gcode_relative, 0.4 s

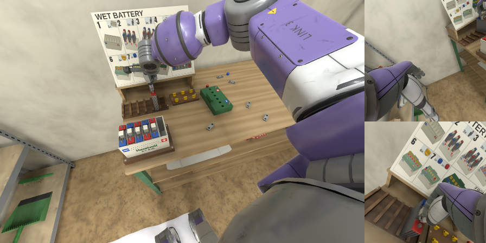R 637 -132 980, 0 0 -100, 98 -18 0, 6, tips 15 32 124, 15 61 125, 6 44 69, -10 40 60. L 331 398 1095, 0 0 -100, -100 0 0, 96, tips 15 12 123, 21 -106 124, 4 -106 125, -13 -107 122. Base. Head -27 53. Camera 121 -34 1371, 53 -28 -80, -46 -89 0

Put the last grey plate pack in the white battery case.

T1 G91 G1 X-0.3 Y-0.1 Z8.6 A0.0 B0.0 C0.0 S0.0
T1 M100 (middle) 0.1 0.2 -2.9
T1 M100 (ring) 0.0 1.1 -2.7
